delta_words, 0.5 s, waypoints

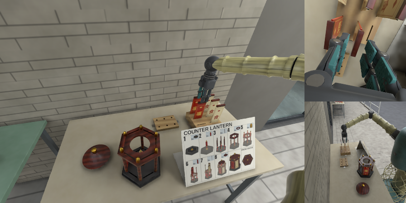R 334 517 714, 0 100 0, 23 0 -97, 34. Base. Head -15 37. Camera 763, 0 61 79, 100 0 0

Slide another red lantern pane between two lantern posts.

R right 2 down 23 cw 1 B500500500
